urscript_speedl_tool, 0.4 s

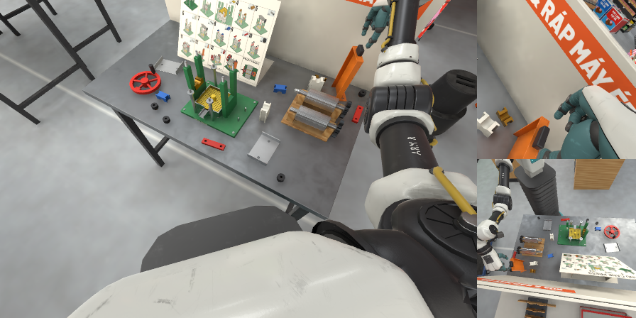R 416 394 644, 0 100 0, 7 0 100, 30, tips 15 15 124, 15 78 126, 6 44 74, -10 40 66, -21 39 60. Base. Camera 637, 0 89 46, 100 0 0

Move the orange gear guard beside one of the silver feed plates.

speedl(in_tool([-0.002, 0.000, 0.086, 0.00, 0.00, 0.00]), a=5)
rq_move(174)
set_thumb([0.000, 0.000, 0.000])
set_index([0.000, 0.000, 0.000])
set_middle([0.000, 0.000, 0.000])
set_ring([0.000, 0.000, 0.000])
set_little([0.000, 0.000, 0.000])
set_base([0.000, 0.000, 0.000])
